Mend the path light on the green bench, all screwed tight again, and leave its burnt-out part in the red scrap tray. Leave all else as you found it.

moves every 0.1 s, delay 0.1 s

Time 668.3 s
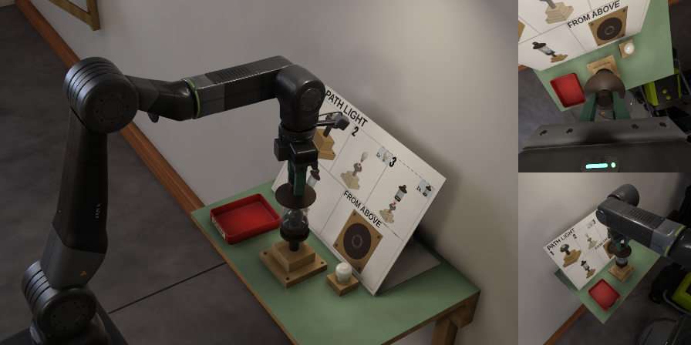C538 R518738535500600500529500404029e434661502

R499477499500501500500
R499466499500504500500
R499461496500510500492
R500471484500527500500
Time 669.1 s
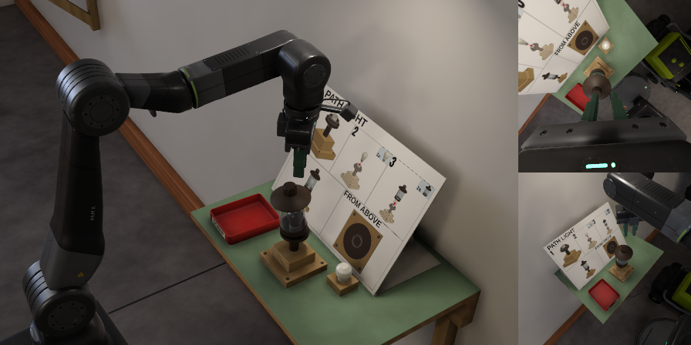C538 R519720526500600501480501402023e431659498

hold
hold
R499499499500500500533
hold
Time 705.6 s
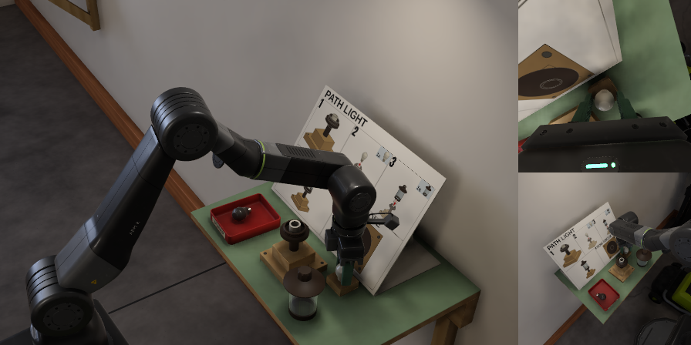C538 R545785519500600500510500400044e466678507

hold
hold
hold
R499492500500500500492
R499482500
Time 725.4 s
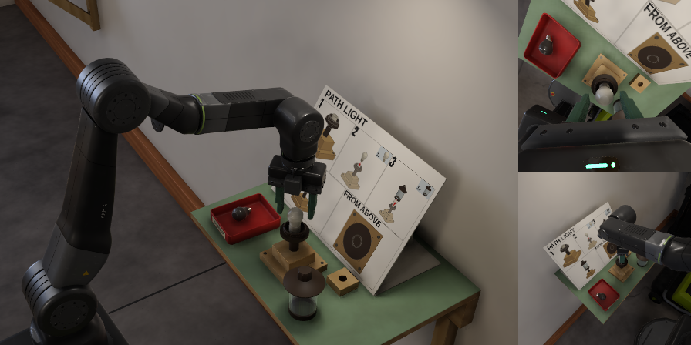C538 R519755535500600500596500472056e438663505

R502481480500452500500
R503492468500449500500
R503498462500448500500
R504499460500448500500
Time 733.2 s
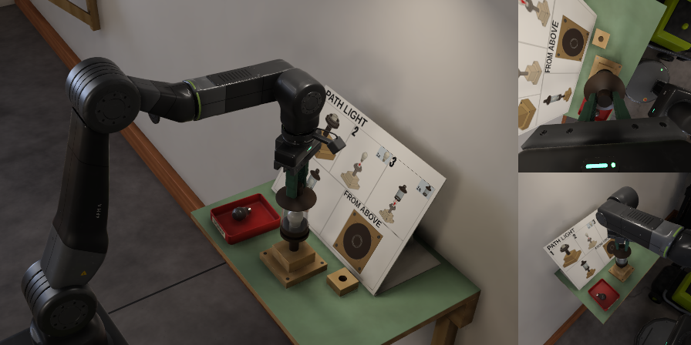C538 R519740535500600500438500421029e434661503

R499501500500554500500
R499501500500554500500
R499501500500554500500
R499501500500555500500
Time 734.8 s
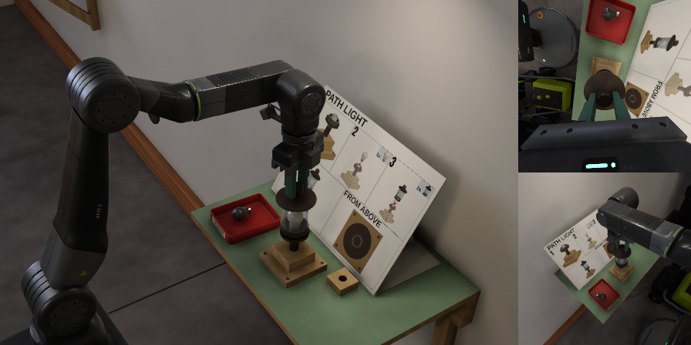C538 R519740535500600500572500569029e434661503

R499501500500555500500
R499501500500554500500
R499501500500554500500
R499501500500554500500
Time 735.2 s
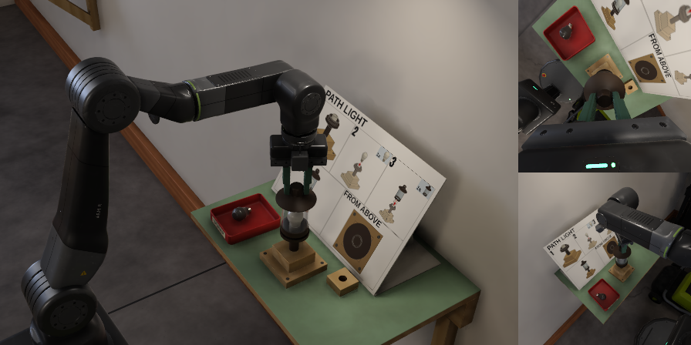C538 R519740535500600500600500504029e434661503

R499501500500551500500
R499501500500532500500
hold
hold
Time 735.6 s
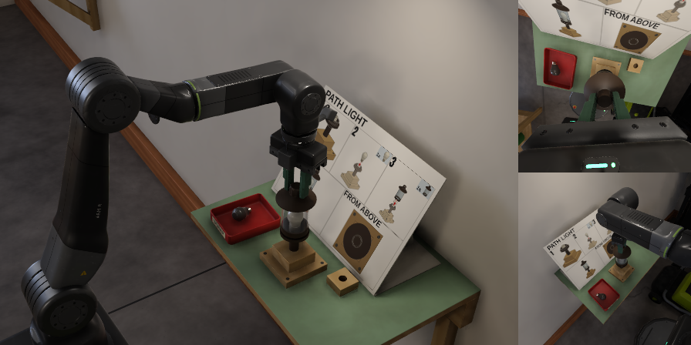C538 R519740535500600500576500435029e434661503

hold
R499499500
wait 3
R499499500500500500510
hold
hold
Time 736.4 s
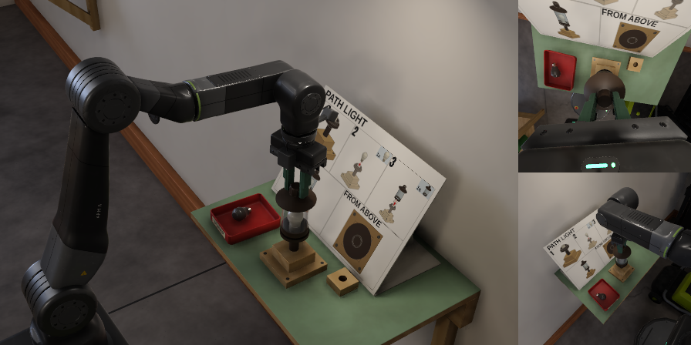C538 R519740535500600500573500432033e434661503

hold
R499500499500492500500
R499501499500471500500
R499501499500454500500
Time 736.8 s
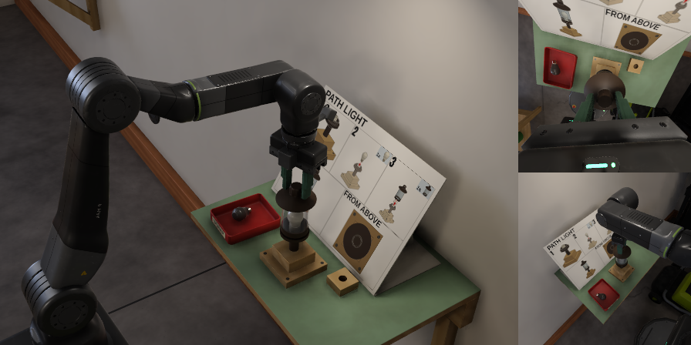C538 R519740535500600500580500441039e434661503

R499500500500448500500
R499499500500446500500
R499499500500446500500
R499499499500447500500
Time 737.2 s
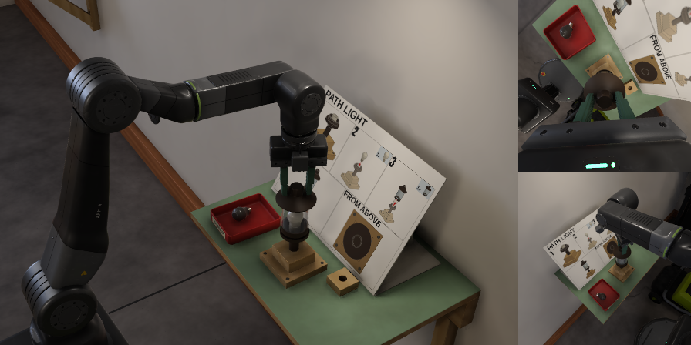C538 R519740535500600500599500516039e434661503

R499499499500447500500
R499500499500446500500
R499500500500446500500
R499499500500447500500
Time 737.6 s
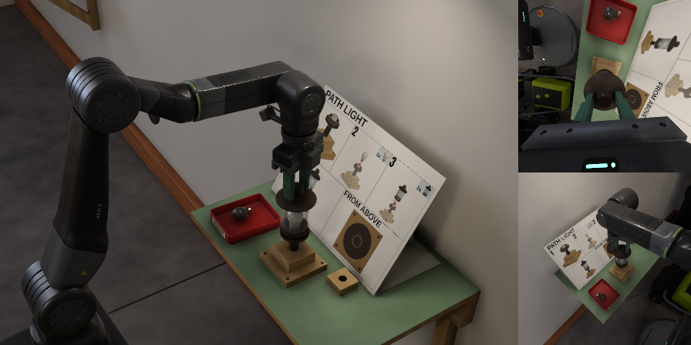C538 R519741535500600500555500583039e434661503

R499499500500447500500
R499499499500446500500
R499499499500446500500
R499499499500447500500
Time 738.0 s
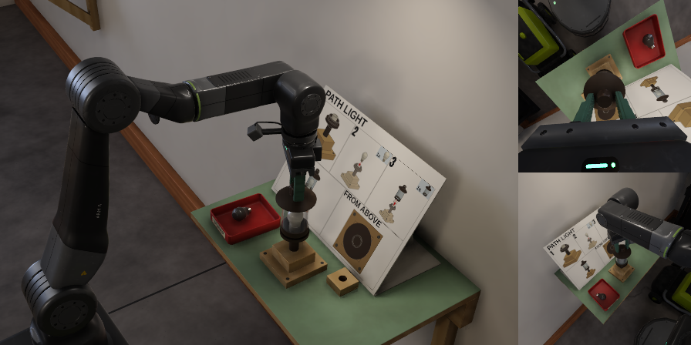C538 R519740535500600500477500597039e434661503

R499499500500447500500
R499499500500446500500
R499500500500446500500
R499500499500447499500
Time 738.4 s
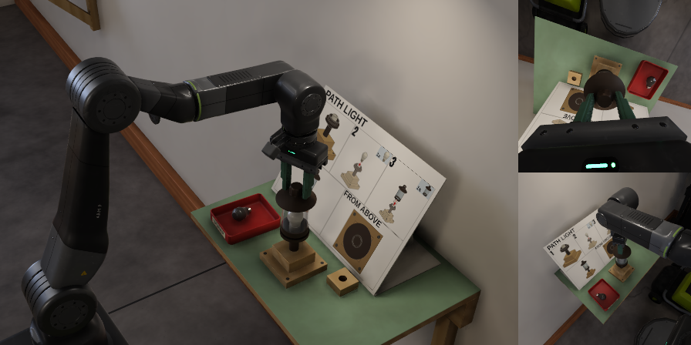C538 R519740535499600500413499549039e434661503

R499499499500447499500
R498498499500446500500
R499499500500446500500
R499500500500447499500
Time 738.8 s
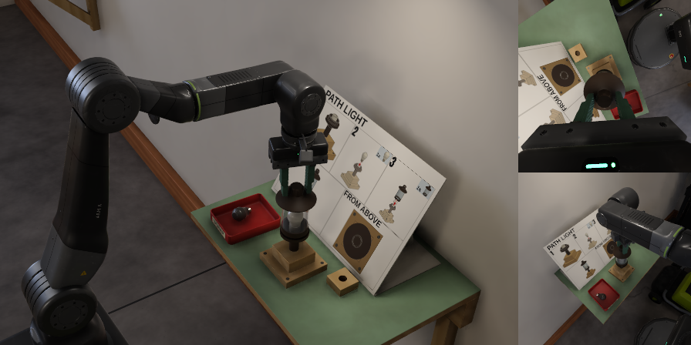C538 R519740535500600500405500470039e434661503

R499499500500447499500
R499499499500446500500
R499499499500446500500
R499499500500447500500
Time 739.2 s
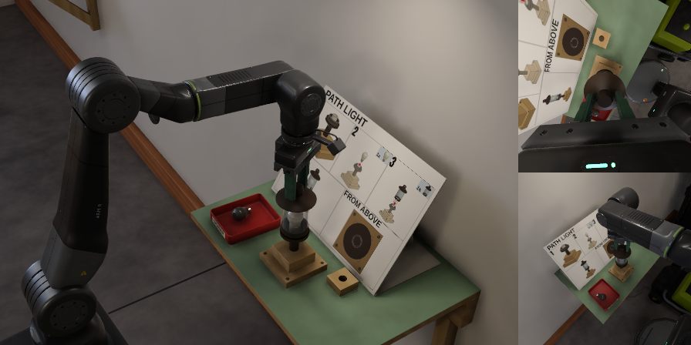C538 R519740535500600500457500410039e434661503

R499499500500447499500
R499500499500455499500
R499499499500476500500
hold
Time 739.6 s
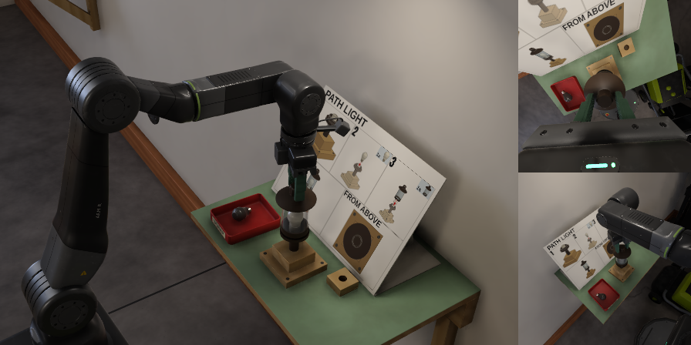C538 R519740535500600500526500403039e434661503

hold
hold
R499500500500500500483
hold
hold
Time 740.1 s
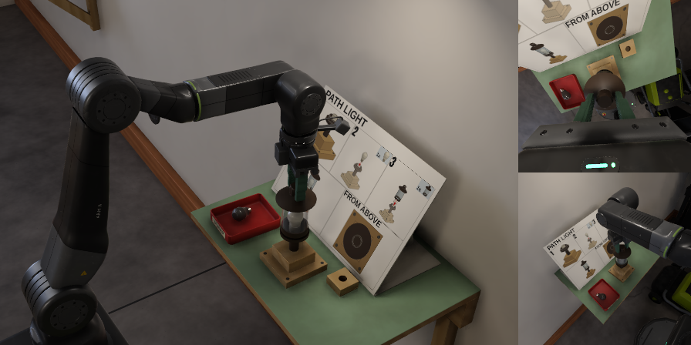C538 R519740535500600500528500404039e434661503

hold
hold
hold
hold
hold
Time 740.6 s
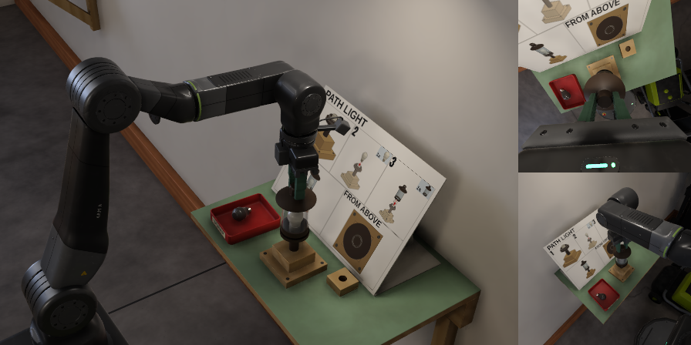C538 R519740535500600500528500404029e435661503

R499499500500508500492
R499499500500529500500
R499499500500547500500
R499499500500553500500
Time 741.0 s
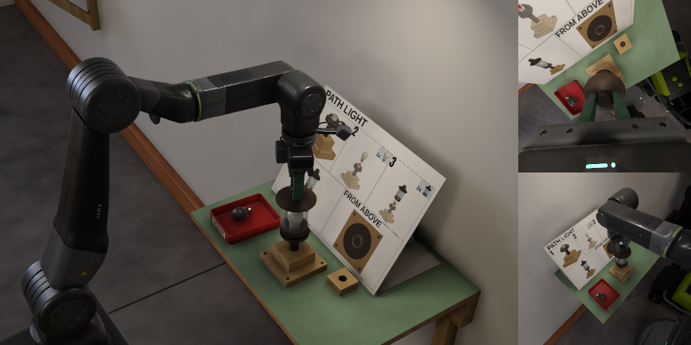C538 R519740535500600500498500400029e435661503

R499499500500554500500
R499499500500554500500
R499499500500553500500
R499499500500553500500
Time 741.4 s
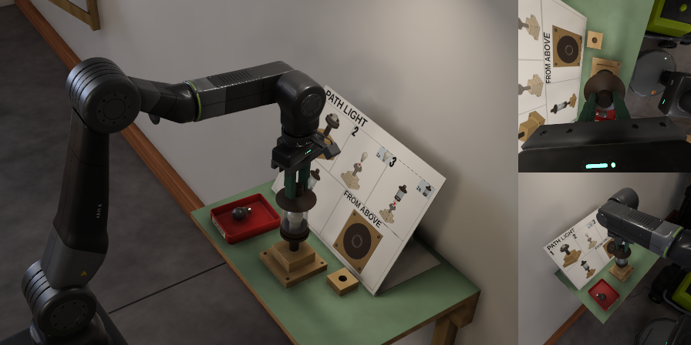C538 R519740535500600500425500434029e434661503

R499499500500554500500
R499499500500554500500
R499499500500553500500
R499499500500553500500
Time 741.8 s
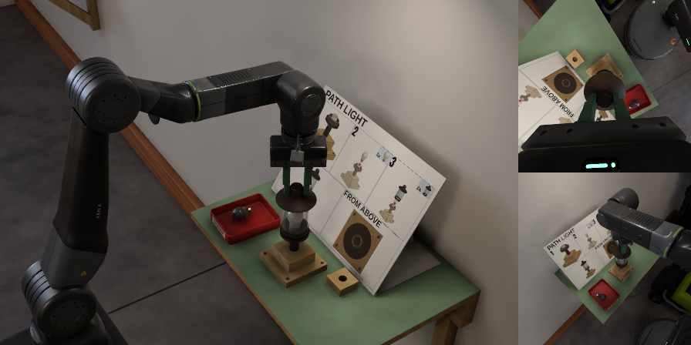C538 R519741535500600500400500499029e434661503

R499499500500554500500
R499499500500554500500
R499499500500554500500
R499499500500554500500
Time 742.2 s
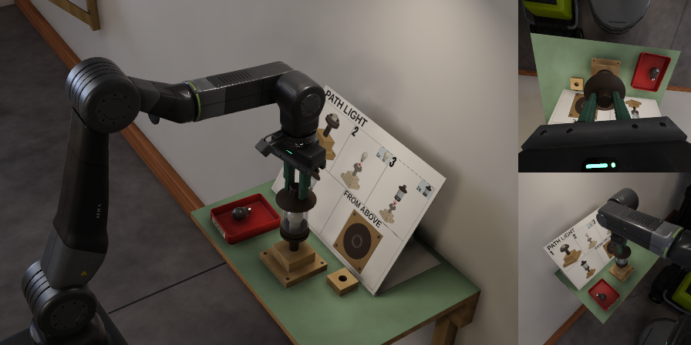C538 R519741535500600500439500579029e434661503

R499499500501553500500
R499499500501553500500
R499499500500554500500
R499499500501554500500
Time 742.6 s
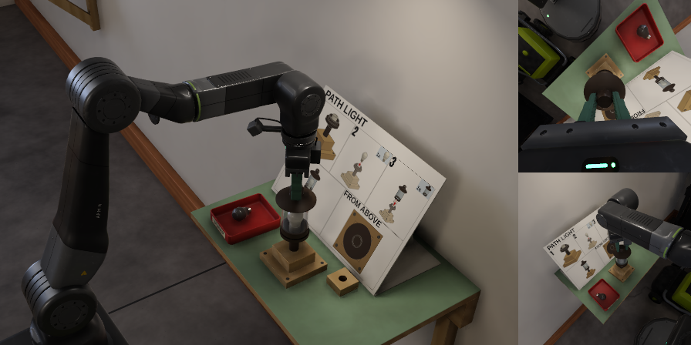C538 R519741535500600500506500600029e434661503

R499499500501553500500
R499499500500553500500
R499499500500554500500
R499499500500554500500
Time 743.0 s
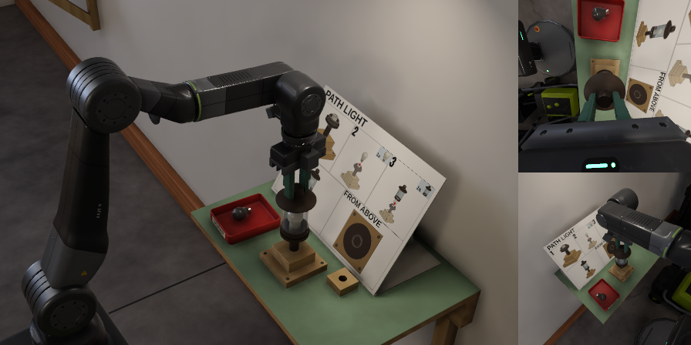C538 R519741535500600500583500555029e435661503

R499499499500554500500
R499499499500554499500
R499499499500553499500
R499499500500553500500
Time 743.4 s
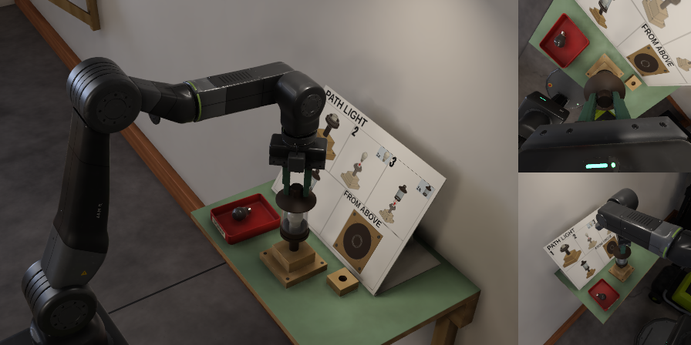C538 R519741535500600500597500476029e435661503

R499499500500545500500
R499499500500524499500
R499499500500507499500
hold
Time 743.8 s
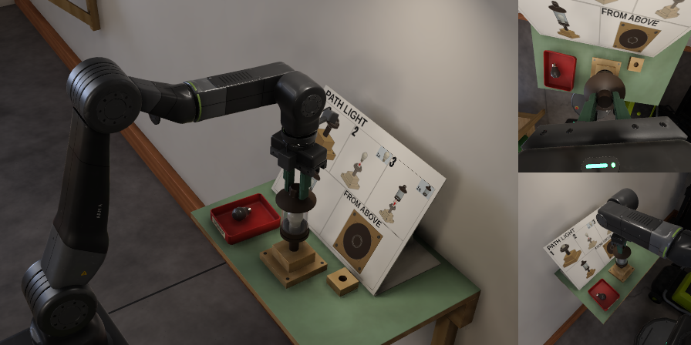C538 R519741535500600500573500431029e435661503

hold
R499499499500500500510
hold
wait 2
R499499500500492499500
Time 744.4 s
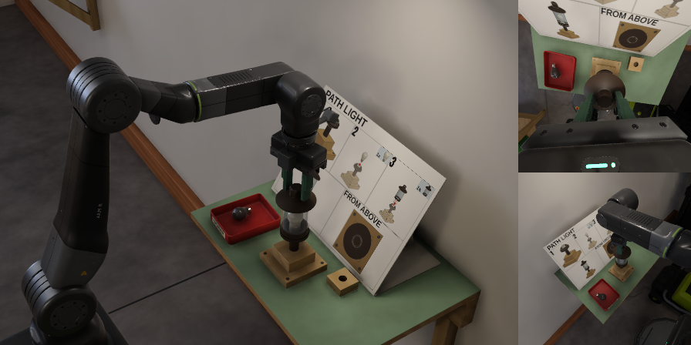C538 R519741535499600500572500431039e435661503

R499499500500474499500
R498499500500459500500
R499500499500453500500
R499500499500452500500
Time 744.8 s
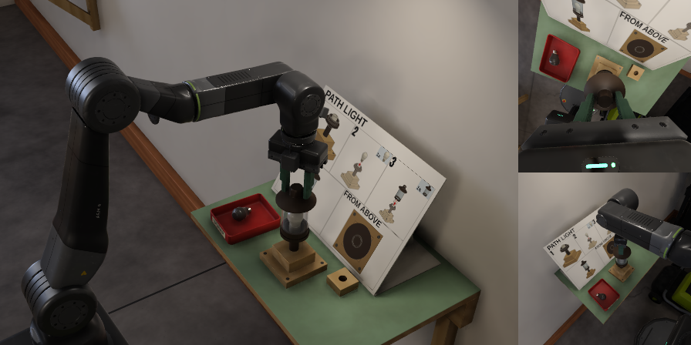C538 R519741535500600500592500461039e434661503

R499499499500453500500
R499499500500453500500
R499499500500452500500
R499499500500452500500
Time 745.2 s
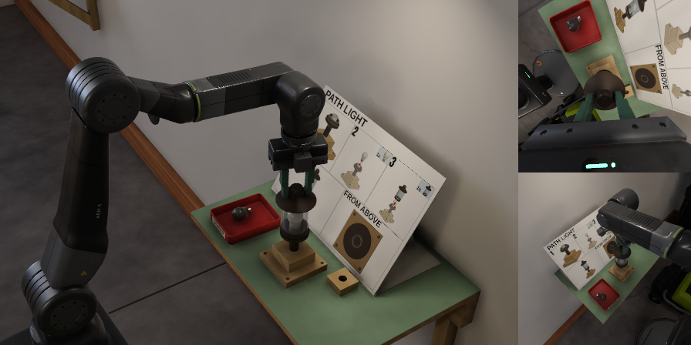C538 R519741535500600500595500532039e434661503

R499499499500453500500
R499500499500460500500
R499500500500479500500
R499499500500494500500
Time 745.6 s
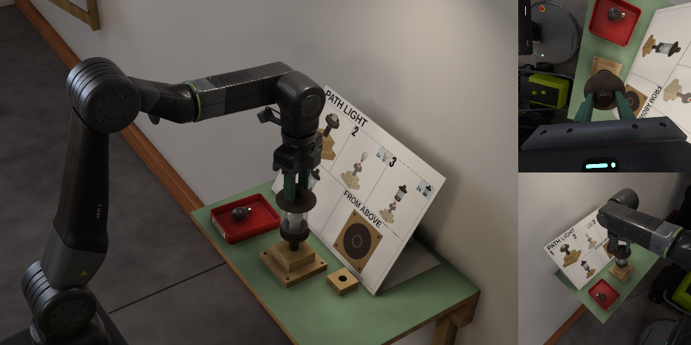C538 R519741535500600500553500585039e434661503

hold
hold
R499500499500501500483
hold
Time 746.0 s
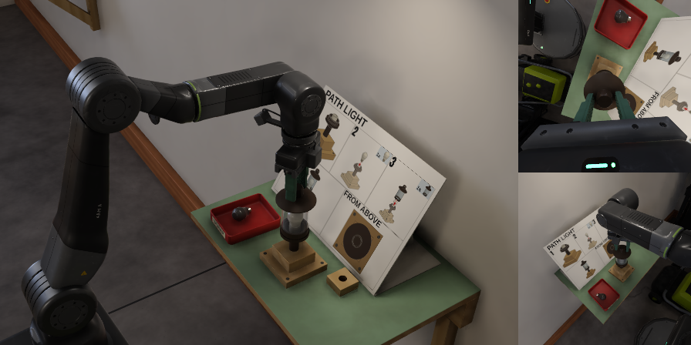C538 R519741535500600500549500587039e434661503

hold
hold
hold
hold
R499499500500506499491
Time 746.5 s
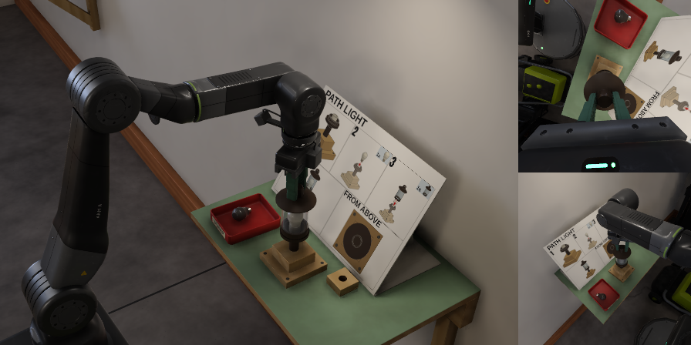C538 R519741535500600500549500587029e435661503

R499499500500522499500
R499499500500536499500
R499499500500541500500
R499499499500541500500
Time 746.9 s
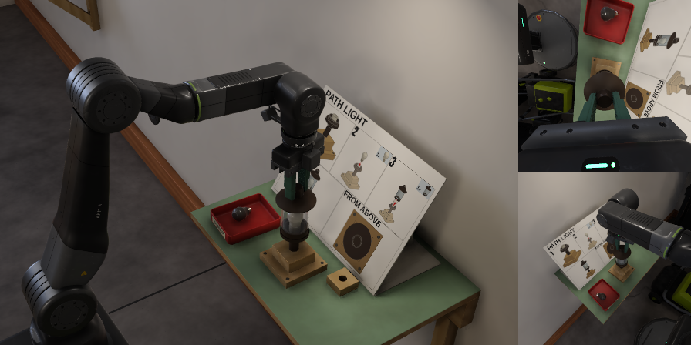C538 R519741535500600500573500568029e434661503

R499499499500541500500
R499499499500540500500
R499499499500538500500
R499499500500536500500
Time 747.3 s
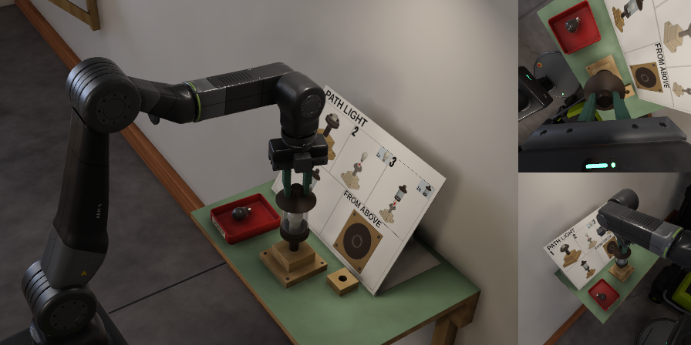C538 R519741535500600500599500513029e434661503

R499499500500535500500
R499499499500530500500
R499499499500518499500
hold
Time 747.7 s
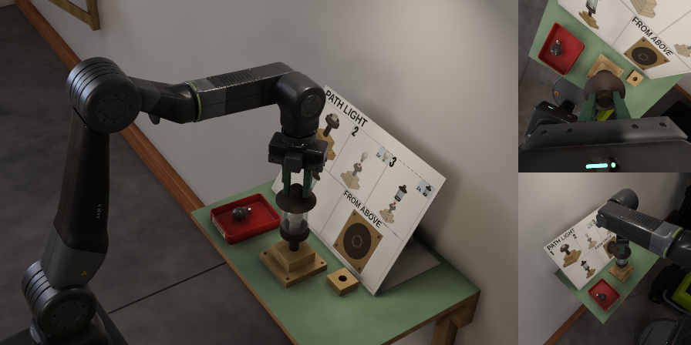C538 R519741535499600500594501465030e435661503

hold
R499499500500501500540
R499499499500501500540
R499499499500501500540
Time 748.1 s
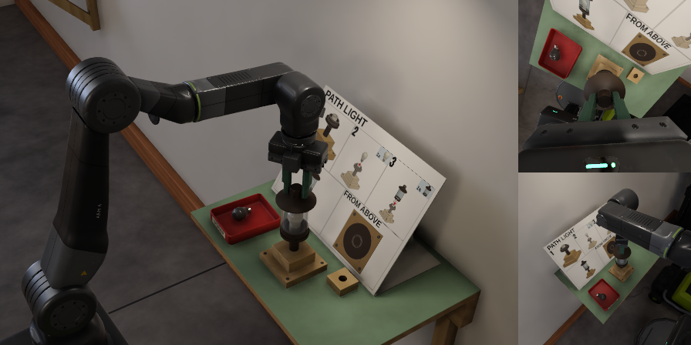C538 R519741535500600500592500461029e434661503

R499499500500501500540
R499500500500501500521
hold
hold
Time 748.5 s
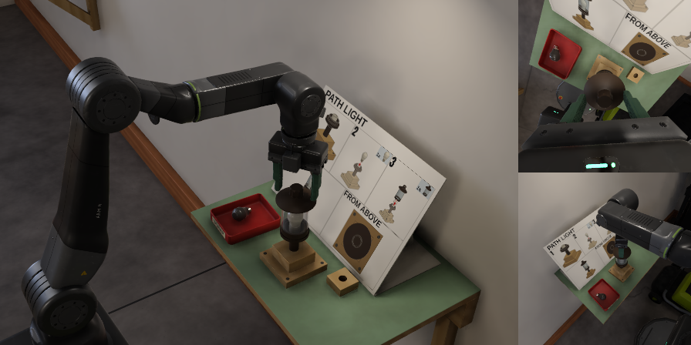C538 R519741535500600500592500460069e434661503

hold
R499498500
R499488500500499500500
R498476499500499499500
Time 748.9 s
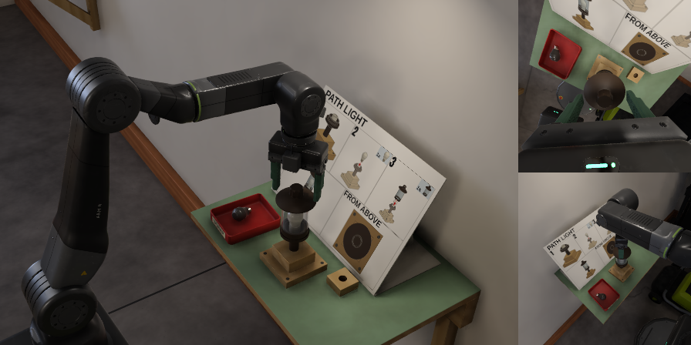C538 R519740535500600500592500460080e434661503

R498470499504499493500
R498470500509499486500
R496473499511499482500
R495477498512499480500
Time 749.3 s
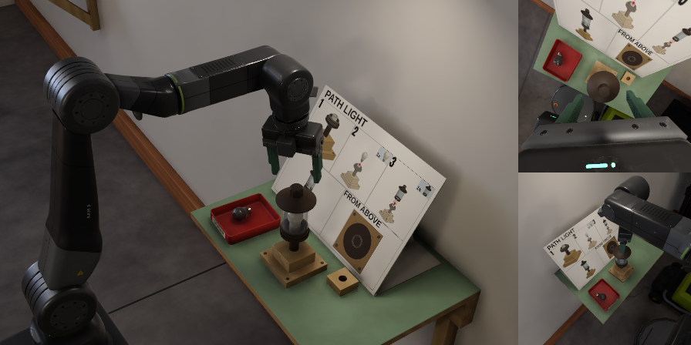C538 R518728535514599509591490461080e427658498

R494480498513500479500
R492482497513500479500
R489484496513499479500
R488485496513499479500
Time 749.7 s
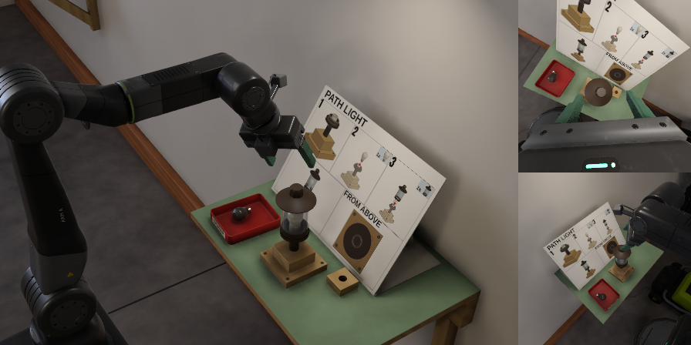C538 R515720534543586527585470458080e407655486

R488486495512500481500
R488487495511500483500
R488488495509499486500
R489489495507499489500
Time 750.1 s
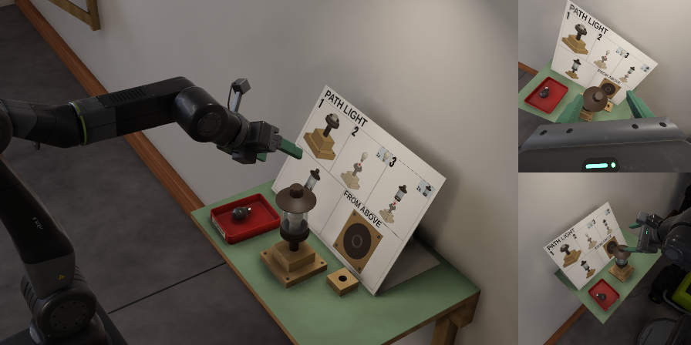C538 R510714532564565541575456451080e390656475

R493493497504500494500
R498498499501500498500
hold
hold
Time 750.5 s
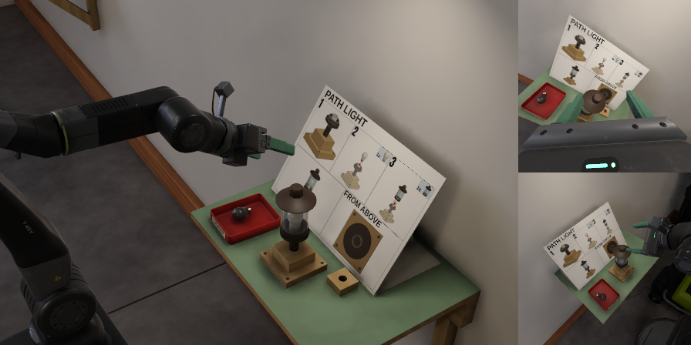C538 R508711531569557544572452450080e383657471

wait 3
R501500501
hold
hold
R500500500
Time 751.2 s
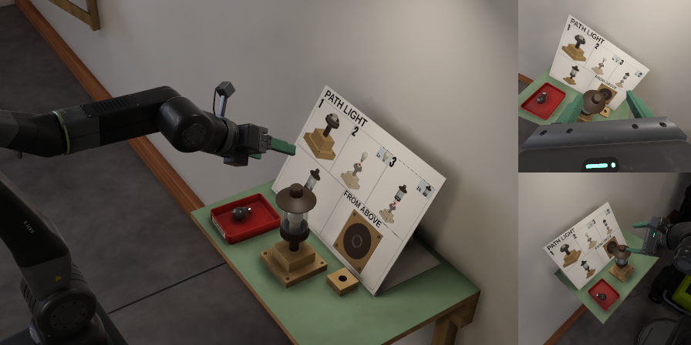C538 R508712531569557544572452450080e384657472

hold
hold
hold
hold
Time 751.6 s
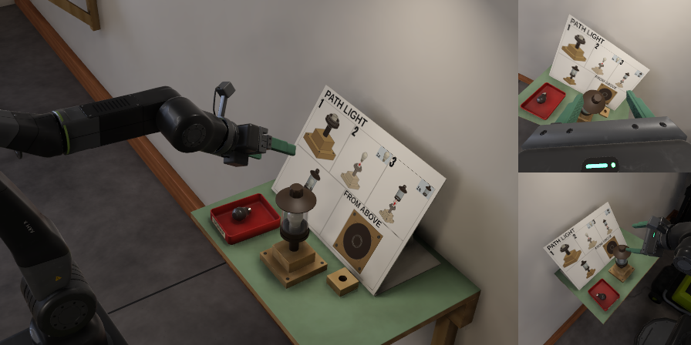C538 R508712531569557544572452450080e384657472

hold
hold
hold
hold
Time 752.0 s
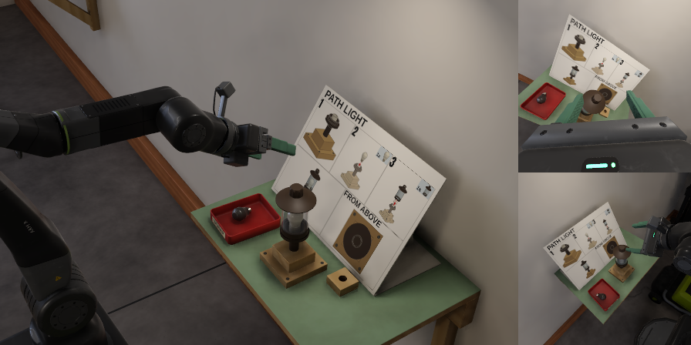C538 R508712531569557544572452450080e384657472

done
